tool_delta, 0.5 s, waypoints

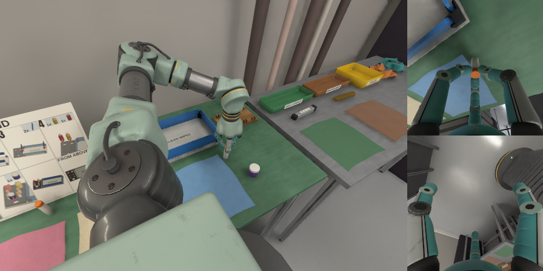R 464 276 -443, 0 100 0, -47 0 88, 142, tips 0 -82 147, 71 41 147, -71 41 147. L 90 545 483, 0 100 0, 89 0 45, 15, tips 0 15 147, 12 -8 146, -14 -8 146. Base. Head 62 45. Camera 616, 0 71 71, 100 0 0

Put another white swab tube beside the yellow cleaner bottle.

R500500500500500500500 L513475441501500500486t500492497i490506495m508505496 B500500500
